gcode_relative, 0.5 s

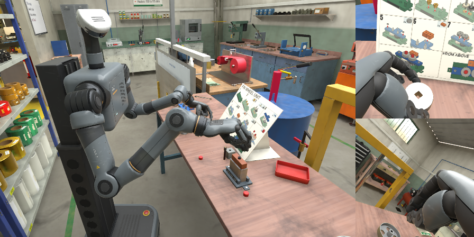R 608 -339 1117, 63 -13 -77, 75 -16 64, 0, tips 17 41 123, 24 53 125, 6 50 124, -13 41 61. L 551 215 932, 29 -55 -78, -83 -55 8, 30, tips 16 -13 124, 26 -73 125, 6 -45 64, -14 -42 56. Base. Camera 426 -885 1485, -4 90 -44, 100 3 -3

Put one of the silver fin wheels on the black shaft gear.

T2 G91 G1 X-24.0 Y109.8 Z12.8 A-0.3 B0.0 C9.6 S15.4
